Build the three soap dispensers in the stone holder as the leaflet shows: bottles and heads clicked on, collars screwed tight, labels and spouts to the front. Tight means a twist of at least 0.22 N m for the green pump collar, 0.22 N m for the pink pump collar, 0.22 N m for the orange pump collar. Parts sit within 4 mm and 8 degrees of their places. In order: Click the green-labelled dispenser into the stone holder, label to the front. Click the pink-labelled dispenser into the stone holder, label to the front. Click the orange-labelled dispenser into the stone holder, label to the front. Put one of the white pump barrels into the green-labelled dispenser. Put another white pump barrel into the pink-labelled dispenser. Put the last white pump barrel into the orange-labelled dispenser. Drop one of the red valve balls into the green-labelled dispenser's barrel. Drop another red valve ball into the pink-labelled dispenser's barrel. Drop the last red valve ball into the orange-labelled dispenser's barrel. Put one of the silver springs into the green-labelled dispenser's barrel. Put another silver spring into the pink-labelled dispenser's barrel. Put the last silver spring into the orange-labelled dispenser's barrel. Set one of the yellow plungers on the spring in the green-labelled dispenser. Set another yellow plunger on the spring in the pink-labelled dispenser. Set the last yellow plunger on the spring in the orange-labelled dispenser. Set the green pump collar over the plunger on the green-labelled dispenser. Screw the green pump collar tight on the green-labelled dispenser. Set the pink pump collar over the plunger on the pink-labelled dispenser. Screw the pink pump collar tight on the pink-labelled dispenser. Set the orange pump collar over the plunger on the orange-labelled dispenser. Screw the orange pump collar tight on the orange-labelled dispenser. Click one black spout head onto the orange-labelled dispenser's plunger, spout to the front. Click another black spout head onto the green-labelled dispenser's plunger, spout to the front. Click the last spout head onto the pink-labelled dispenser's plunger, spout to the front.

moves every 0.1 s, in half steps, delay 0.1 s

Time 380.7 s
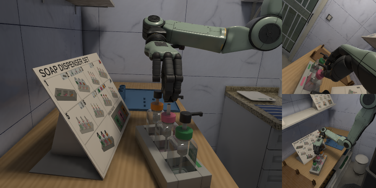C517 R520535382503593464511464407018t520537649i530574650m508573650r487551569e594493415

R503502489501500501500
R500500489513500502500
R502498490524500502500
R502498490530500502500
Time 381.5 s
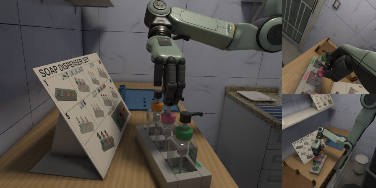C517 R520536380499600490512490401018t520537649i530574650m508573650r487551569e596494411

R499500499
R500502500500500500500
hold
Rt500510498i500496499m500495498r500499501
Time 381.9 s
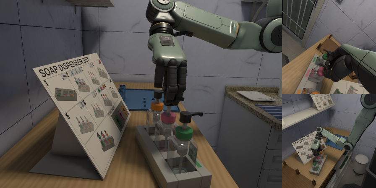C517 R520536380498600498512498401018t520537649i530574650m508573650r487551569e597494410

Rt501521493i499490496m499490495r500499502
Rt503534487i498484494m499484492r500500501
Rt504537484i497482493m499482491r500501499
Rr500501498
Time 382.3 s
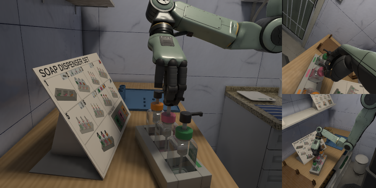C517 R520536380498600498512498401015t519539648i531573649m508573649r487550570e597494410

hold
R500504500r500500499
R500512500m498481491r500500499
R500518500
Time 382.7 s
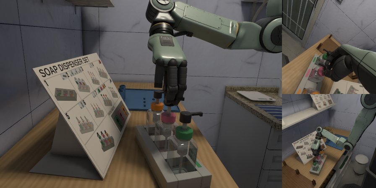C517 R520536380498600498512498401015t519539648i531573649m509573649r487551568e597494410

R500522500
R500530500
R500534500t505536484m500482492
R500534500
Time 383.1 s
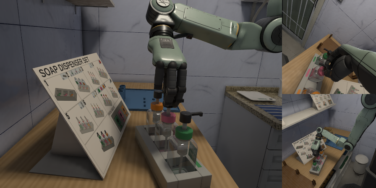C517 R520538380498600498512498401014t519540648i531573649m507573649r487551568e597494410

hold
R501532499
hold
hold
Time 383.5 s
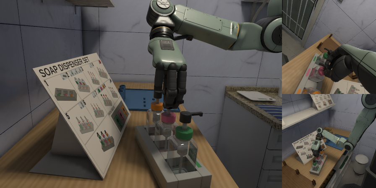C517 R520538380497600497512497401014t519540648i531573649m508573649r487551568e597494410

R501516499t504528490i497487496m499487495
R501502499t501510498i499495499m500495499
R499502499t500499500i501500500m500500499
Ri500500499m500500499
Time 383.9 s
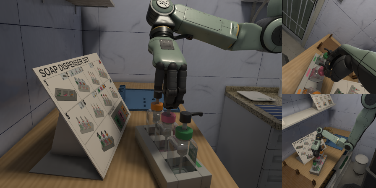C517 R520538380498600498512498401015t519539648i531574650m508573650r487551568e597494410

Rt500500499i500501499m500501499
Rt500500499m500501500
R500500500t500498499i500503500m500503500
Rt500493500i499508501m500508501r500499503
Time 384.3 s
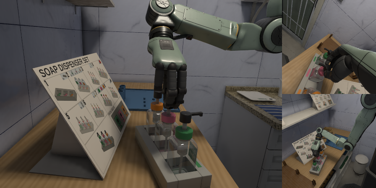C517 R520538380498600498512498401019t519536648i532575649m508575649r487551568e597494410

Rt500491501i499511501m500510501r500498507
Rt500494501i499506501m500506501r500497508
Ri500501500r500499507
R500480500r500499505
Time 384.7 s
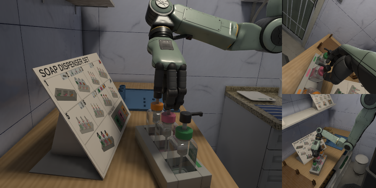C517 R520538380498600498512498401037t519528648i531585650m508584650r487549574e597494410

R499456501r500500503
R484446518501506499500r500500502
R464450540501512499500
R446470559500516497500
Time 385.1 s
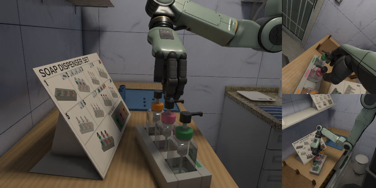C517 R519530381498600498510498401037t519528648i531584650m508584650r487548579e595493410

R434492570501518499500
R430502574501520499500
R431502573501520499500
R436502572503518500500
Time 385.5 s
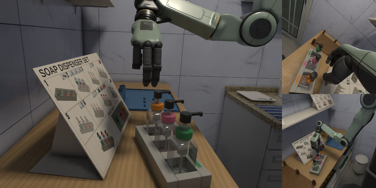C517 R505526396500600498496498400037t519528648i531584650m508584650r487548580e584489415

R439502569503516500500
R450502555503514500500
R464502537501510501500
R480502519501506501500
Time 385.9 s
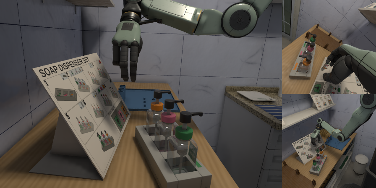C517 R492527410501600499484499401037t519528648i531584650m508584650r487548580e574484421

hold
hold
hold
hold
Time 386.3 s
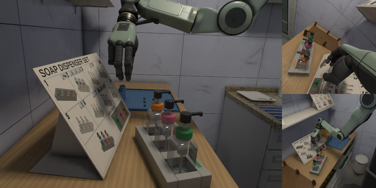C517 R490527413500600500482500402037t519528648i531584650m508584650r487548580e572482423

hold
hold
hold
hold
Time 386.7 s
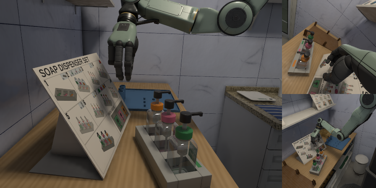C517 R490527413500600500482500402037t519528648i531584650m508584650r487548580e572482423

hold
hold
hold
hold
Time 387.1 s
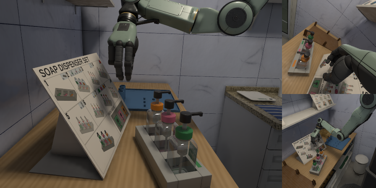C517 R490527412500600500482500402037t519528648i531584650m508584650r487548580e572482423

hold
hold
hold
hold
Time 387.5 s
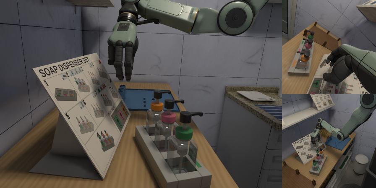C517 R490527412500600500482500402037t519528648i531584650m508584650r487548580e572483423

done
